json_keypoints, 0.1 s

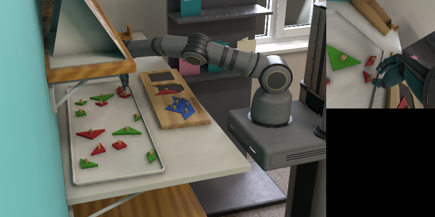R 479 -435 55, 0 0 -100, -28 -96 0, 22, tips 13 22 105, 20 57 105, 5 57 105. Base. Camera 740 1153 736, -23 -87 -44, -96 27 -3
{"arm": {"points": [479.4, -434.8, 174.7, 485.0, -414.7, 54.6, 473.0, -455.5, 54.8], "thumb": [12.6, 21.7, 104.6], "index": [20.1, 56.9, 104.8], "middle": [5.2, 56.6, 104.9]}, "base": [0.0, 0.0, 0.000]}

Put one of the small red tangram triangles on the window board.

{"arm": {"points": [483.0, -435.8, 172.3, 489.2, -415.6, 52.2, 477.7, -457.1, 52.4], "index": [20.1, 56.1, 104.8], "middle": [5.2, 57.5, 104.9]}, "base": [0.0, 0.3, 0.000]}
